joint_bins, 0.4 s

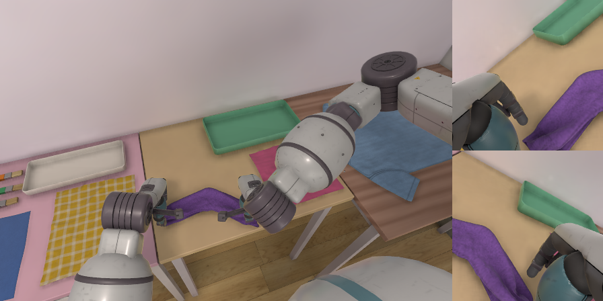R joints 103 9 -110 123 41 -105 133, 473 129 55, 0 1 -100, 96 -27 0, 33, tips 21 21 153, 21 95 155, 9 54 92. L joints 14 45 6 127 43 -73 10, 549 372 53, 0 0 -100, -98 21 0, 39, tips 21 -18 153, 21 -99 155, 9 -54 93. Torso joints 464. Base. Camera 156 299 751, 60 -20 -77, -33 -95 -1

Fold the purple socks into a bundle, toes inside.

144 137 122 137 117 164 87 72 128 128 128 128 128 128 128 128 128 130 146 131 119 174 138 82 91 128 128 128 128 128 128 128 128 128 128 128 128 128
